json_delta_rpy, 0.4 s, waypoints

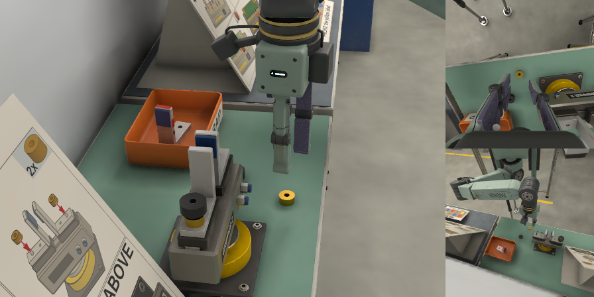R 582 135 81, 0 0 -100, 32 95 0, 36. Camera 638 784 523, 3 -83 -56, -100 0 -5

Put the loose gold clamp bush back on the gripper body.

{"arm": {"position": {"x": -0.7, "y": -0.2, "z": -24.5}, "rotation": {"roll": 0.0, "pitch": 0.1, "yaw": 8.0}}}
